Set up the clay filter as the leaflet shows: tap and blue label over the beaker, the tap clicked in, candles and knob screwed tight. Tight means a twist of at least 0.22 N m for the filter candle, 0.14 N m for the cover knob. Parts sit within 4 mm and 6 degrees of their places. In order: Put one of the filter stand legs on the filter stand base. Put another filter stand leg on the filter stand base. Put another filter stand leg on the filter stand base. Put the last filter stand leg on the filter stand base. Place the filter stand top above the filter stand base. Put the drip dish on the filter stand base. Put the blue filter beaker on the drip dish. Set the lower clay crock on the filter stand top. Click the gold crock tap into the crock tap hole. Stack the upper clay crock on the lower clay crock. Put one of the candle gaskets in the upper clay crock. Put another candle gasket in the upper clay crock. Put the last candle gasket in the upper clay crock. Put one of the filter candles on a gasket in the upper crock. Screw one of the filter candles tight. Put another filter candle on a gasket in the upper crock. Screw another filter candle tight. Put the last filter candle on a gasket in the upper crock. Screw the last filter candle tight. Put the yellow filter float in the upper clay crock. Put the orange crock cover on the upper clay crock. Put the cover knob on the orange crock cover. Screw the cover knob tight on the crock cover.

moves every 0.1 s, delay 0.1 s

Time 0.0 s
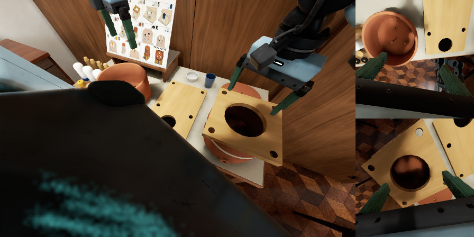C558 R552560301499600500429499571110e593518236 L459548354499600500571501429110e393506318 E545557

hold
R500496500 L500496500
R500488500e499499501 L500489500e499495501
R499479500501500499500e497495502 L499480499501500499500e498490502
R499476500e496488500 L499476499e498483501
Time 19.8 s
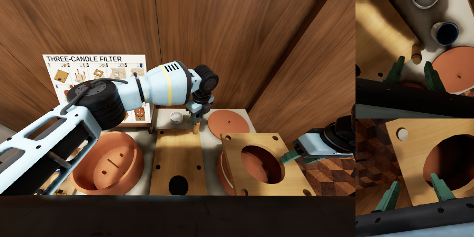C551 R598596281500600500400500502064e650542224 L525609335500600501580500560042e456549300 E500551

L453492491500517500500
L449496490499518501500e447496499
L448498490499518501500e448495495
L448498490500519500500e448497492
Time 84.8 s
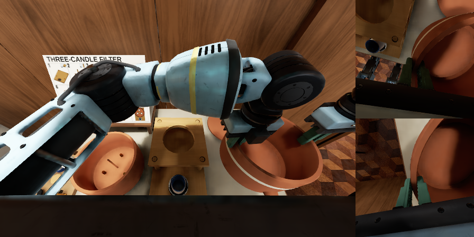C551 R600580291499600498400499492012e648542234 L544580290499600500600501508012e468537296 E500551

R459482510 L458479506e459488508
R456488508 L455486504e454499508
R455491508 L454489504e452501506
R455495510 L455493506e453502503
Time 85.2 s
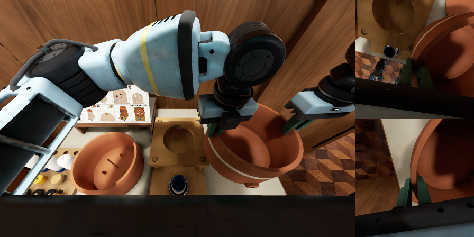C551 R583573296499600499400499493012e642541252 L527574294499600501600501508012e452532300 E500551

R456495514e473493541 L456493510e454501500
R456496517e471486538 L456494514e454501497
R457497518e469487536 L456495515e455504495
R457493518e466491535 L457495516e457505493
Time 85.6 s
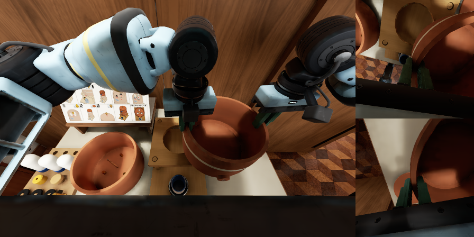C551 R563573301499600499400499493012e631539270 L507574299499600500600501507013e432533300 E500551

R457494518e464494533 L457495515e458505491
R457495518502501500500e463494529 L457495515e460503489
R459497517e464496525 L459496515e463503487
R466496514e469496519 L466495512e470502488
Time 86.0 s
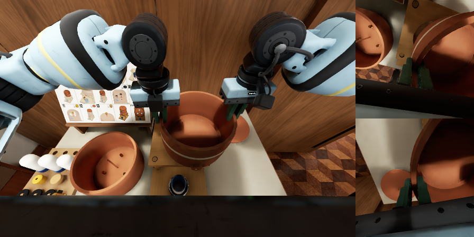C551 R545573308500600499400500492012e616536284 L488574307499600500600501507013e414535297 E500551

R475495511e477496513 L475495508e477500490
R487495506e487497507 L488495503e488501495
Re496497502 Le495499498
L501493498
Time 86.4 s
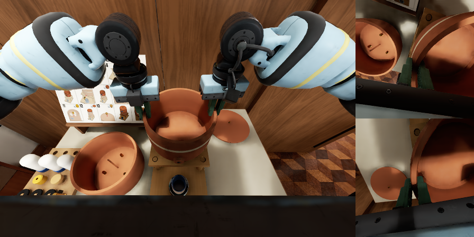C551 R533574313500600499400500492012e606536290 L477575311499600500600501507013e405537293 E500551

hold
R500495501 L500494498
R500498501 L500498498500501499500
R500502501 L501502498
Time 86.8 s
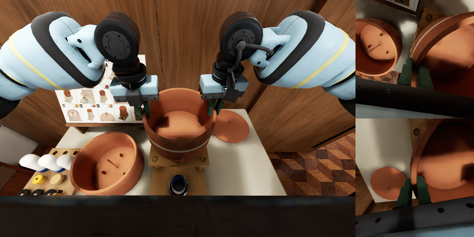C551 R533574313500600499400499492012e605536290 L477574311499600500600501507013e405537293 E500551

R500506502501501500500 L501505497
R500507502 L500507497499501499500
R500507501 L500507497
R500506500 L500506497
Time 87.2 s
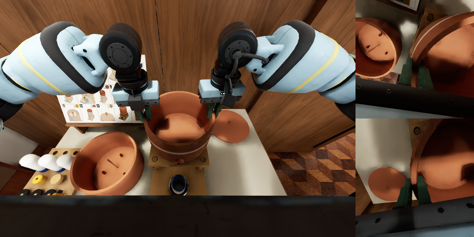C551 R533578313500600499400499491012e606539290 L477579311499600500600501508013e404539293 E500551

R500504500 L501504498
R501502501 L501501498
L501498498
L501497498500501499500
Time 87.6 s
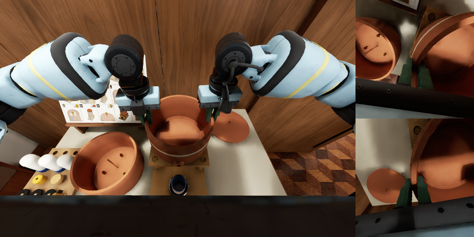C551 R533582313500600499400499491012e606541291 L477583311499600499600501508013e404542293 E500551

hold
hold
R500501501501501500520 L501502497500501499520
hold
L500501499
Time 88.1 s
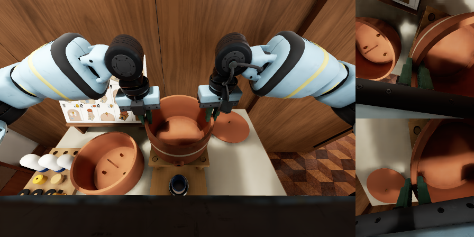C551 R533582314500600499400500491016e606541291 L477583311500600500600500508016e404542293 E500551

R500500500
R500497500 L500497500
R500491499 L500491500
R500484499 L500485501
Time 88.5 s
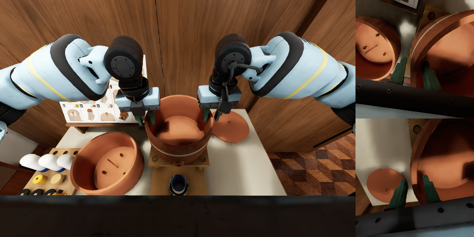C551 R533582314500600499400500492032e606541291 L477583311500600499600500508032e404542293 E500551

R500480500 L500480502e501486500
R500480500e498484500 L500480501e502484500
R499483499e499483499 L500483501e501485499
R500489499e499488499 L500489500e501489499
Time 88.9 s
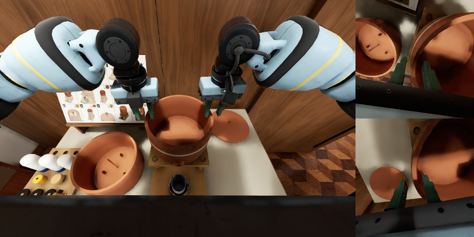C551 R533575314500600500400500492032e605536291 L477575311500600500600500507032e404537293 E500551

R500495500
hold
hold
hold
B496500500
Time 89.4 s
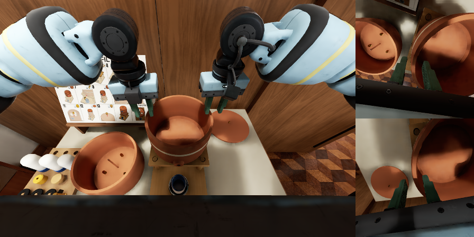C551 R533572314500600500400500492032e605533291 L477573312500600499600500507032e404534293 E500551

B486500500
B472499500
B459498500
B449498500
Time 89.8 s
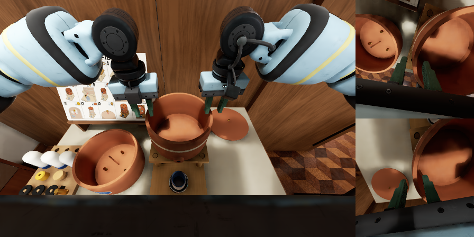C552 R533572313500600499400500492032e605533289 L477573311500600499600500508032e404534291 E500551

B444499500
B443499499
B446498499
L500500501 B453498500
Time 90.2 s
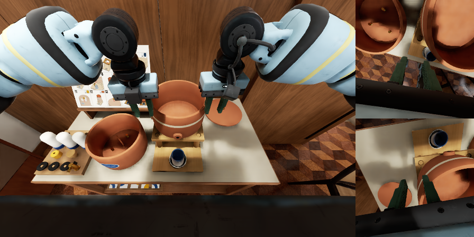C551 R533572314500600500400500492032e606533288 L477573312500600500600500507032e405534290 E500551

B463499500
B477500500
B491500500
hold
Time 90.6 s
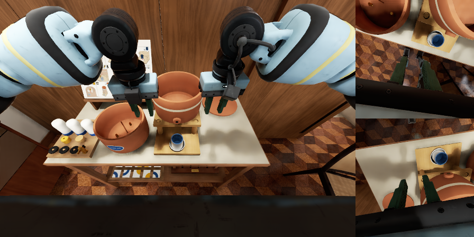C551 R533572314500600500400500492032e605533292 L477573312500600500600500507032e404535294 E500551

hold
hold
hold
hold
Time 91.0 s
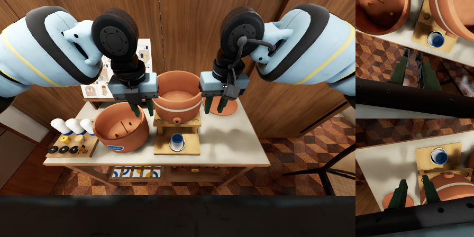C551 R533572314500600499400500492032e605533290 L477573312500600499600500508032e404534292 E500551

hold
hold
R498500502500504500504 L490505499499500500496
R494500503500509500500 L478511498497501500500
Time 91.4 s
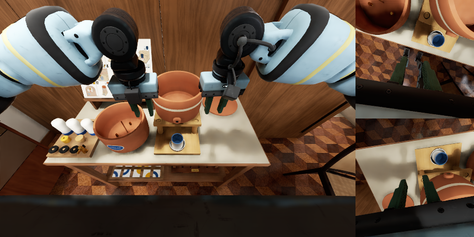C551 R533572314500600500400500492032e605533291 L477573312500600499600500507032e404534293 E500551

R491500505500513500500 L466517498495501499500
R490501507500516500500 L459521498494501499500
R489501507500517500500 L456522498494501500500
R489500507501518500500 L456522498494501501500
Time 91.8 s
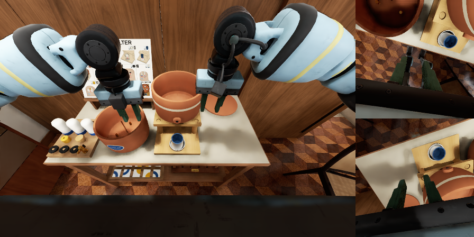C551 R530572316500600499401500511036e602533292 L464580311501600493600499506032e393540286 E500551

R489500507501518500500 L455522497494501500500
R489501507500518500500 L455523497493502500500e473507474
R488501507500517500500 L455523498493502500500
R489501507500518500500 L455522498494501500500
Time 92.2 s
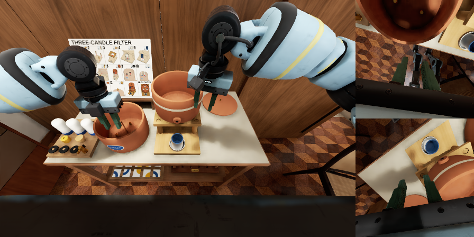C551 R525572319500600500407500538036e597532294 L443590310501599483600500504028e380545276 E500551

R489500507500518500500 L455522498494501500500
R489500507501518500500 L455522498494501500500
R489501507501518500500e490494502 L455523498494501501500
R489501507500517500500 L456525498494501501500
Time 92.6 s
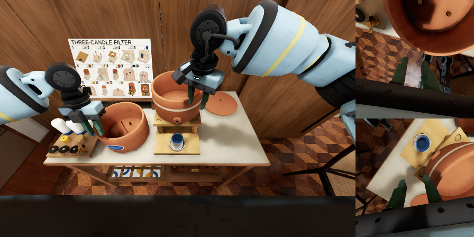C551 R520572322500600500421500562036e591531296 L423600309501596473600499502028e372548265 E500551

R489500507500517500500 L458527497494501500500
R489501508500518500500 L459529497494501500500
R489501508501518500500 L460529498495502501500
R489501507501518500500 L463529499495502501500e499504497
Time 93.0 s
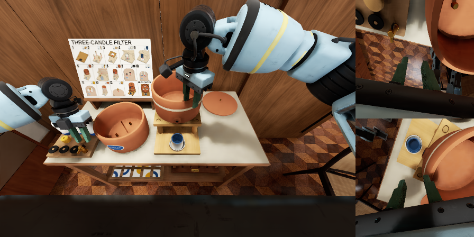C551 R514573326500600500444500583036e584530298 L402613307501593463600499501028e368553259 E500551

R489501507500518500500 L469524499496501501500
R489501507500517500500 L477517499498500500500
R489500507500517501500 L488509499499500500500
R489500507501518501500
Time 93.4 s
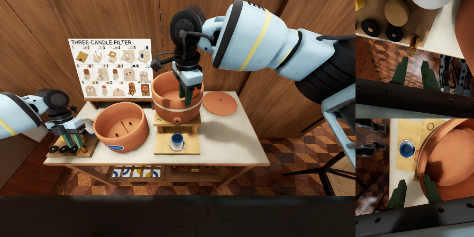C551 R510573329500600500465500594036e580529298 L391622307500591458600500499028e368554258 E500551

R490501507501518500500 L501500500
R490501506500516500500
R491500505500513500500
R493500504500510500500
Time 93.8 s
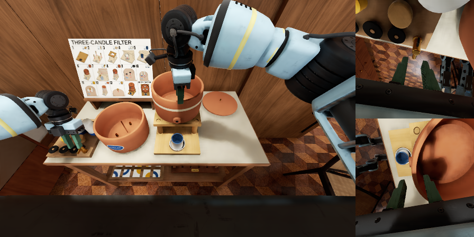C551 R505574332500600500494500600036e573529299 L390623307500591458600500499028e368554258 E500551

R497500502500506500500
hold
hold
R500508499 L500509500
